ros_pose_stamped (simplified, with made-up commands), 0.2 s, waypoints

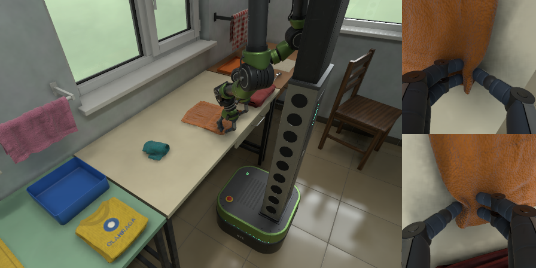R 251 -97 168, 23 1 -97, 97 4 23, 19, tips 0 -18 145, 12 18 146, -12 18 146. L 227 97 166, 23 2 -97, -97 -10 -23, 11, tips 0 13 143, 12 -15 145, -12 -15 145. Base. Camera -282 1031 979, 46 -64 -62, -82 -57 -3
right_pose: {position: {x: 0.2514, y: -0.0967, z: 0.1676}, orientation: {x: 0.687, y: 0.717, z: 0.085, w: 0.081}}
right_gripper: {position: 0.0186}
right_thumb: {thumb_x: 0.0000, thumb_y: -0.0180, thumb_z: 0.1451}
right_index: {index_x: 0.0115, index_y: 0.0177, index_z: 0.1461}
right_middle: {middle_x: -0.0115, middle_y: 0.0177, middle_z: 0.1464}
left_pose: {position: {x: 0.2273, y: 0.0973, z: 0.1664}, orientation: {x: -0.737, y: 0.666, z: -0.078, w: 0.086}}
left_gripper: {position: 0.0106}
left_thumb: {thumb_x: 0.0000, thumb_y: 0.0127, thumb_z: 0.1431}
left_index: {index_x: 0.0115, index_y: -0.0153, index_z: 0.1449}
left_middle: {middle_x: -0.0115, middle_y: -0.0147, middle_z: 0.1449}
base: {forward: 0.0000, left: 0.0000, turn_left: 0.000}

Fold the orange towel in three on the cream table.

right_pose: {position: {x: 0.2520, y: -0.0966, z: 0.1674}, orientation: {x: 0.686, y: 0.716, z: 0.097, w: 0.091}}
right_gripper: {position: 0.0073}
right_thumb: {thumb_x: 0.0000, thumb_y: -0.0090, thumb_z: 0.1421}
right_index: {index_x: 0.0115, index_y: 0.0117, index_z: 0.1441}
right_middle: {middle_x: -0.0115, middle_y: 0.0117, middle_z: 0.1444}
left_pose: {position: {x: 0.2287, y: 0.0972, z: 0.1661}, orientation: {x: -0.735, y: 0.665, z: -0.088, w: 0.098}}
left_gripper: {position: 0.0000}
left_thumb: {thumb_x: 0.0000, thumb_y: 0.0057, thumb_z: 0.1411}
left_index: {index_x: 0.0115, index_y: -0.0083, index_z: 0.1439}
left_middle: {middle_x: -0.0115, middle_y: -0.0082, middle_z: 0.1429}
